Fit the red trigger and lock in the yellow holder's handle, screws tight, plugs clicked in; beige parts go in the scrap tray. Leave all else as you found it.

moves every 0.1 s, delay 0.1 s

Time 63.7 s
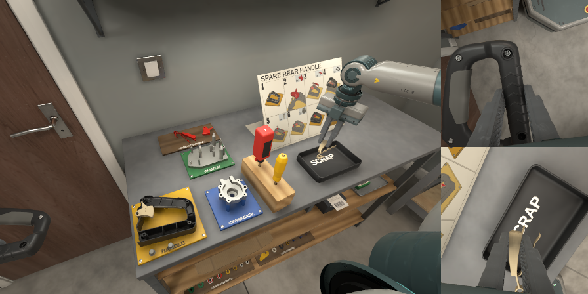C544 R598629384499600500572501431018e644552314 L387611284500600500527500404029e339535214 E476544

R507511497500497499500
R502505499
hold
hold
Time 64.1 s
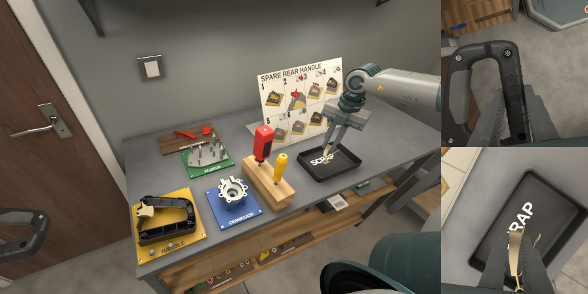C544 R600633384500600500574500433018e645552314 L387611284500600500527500404029e339535214 E476544

hold
hold
hold
R498498498
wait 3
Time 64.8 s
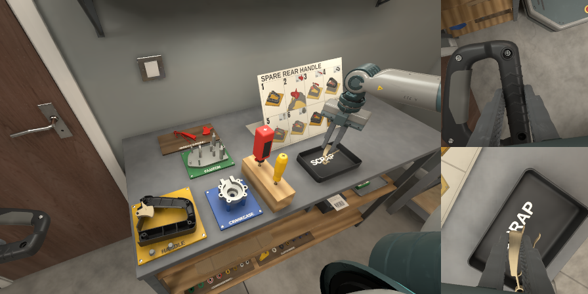C544 R599633384500600500574500433018e645552314 L387611284500600500527500404029e339535214 E476544

hold
R498510498
R497520497
R497530497
R498532498
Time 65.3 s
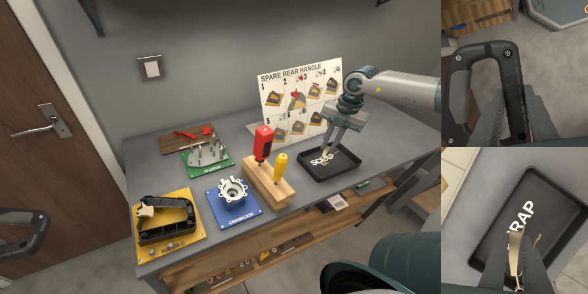C544 R599638383500600499574500433018e644553315 L387611284500600500527500404029e339535214 E476544

R499529498
R500522498
R500512498
hold
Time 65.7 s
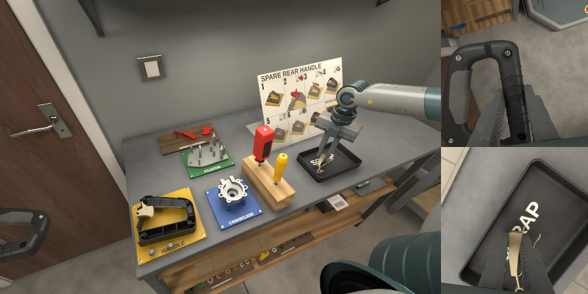C544 R599646383500600500574500433018e643554316 L387611284500600500527500404029e339535214 E476544

hold
hold
R499499499500500500510
R499499499500500500507
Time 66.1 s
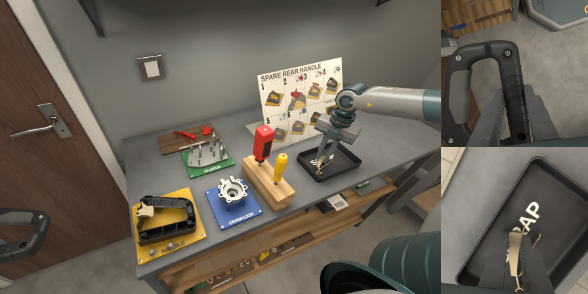C544 R599647383500600500574500433018e643554316 L387611284500600500527500404029e339535214 E476544

hold
R500499499
R500497499
R500487499
R499475498
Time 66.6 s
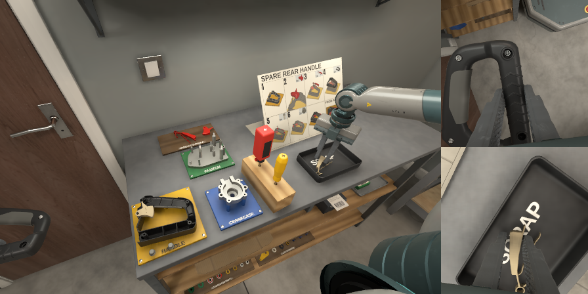C544 R598647383500600500574500433025e643554316 L387611284500600500527500404029e339535214 E476544

R495467495500499500500
R490463489500497500500
R479458480500495500500
R468451471500493500503
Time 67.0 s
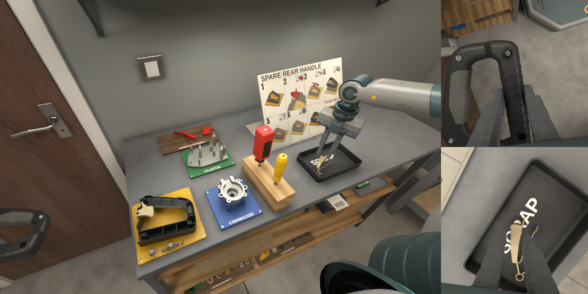C544 R597637381500600500575500434025e645553313 L387611284500600500527500404029e339535214 E476544

R460445464500491500500
R455441460500490500500
R453440458499489500500
R450441458499489500503
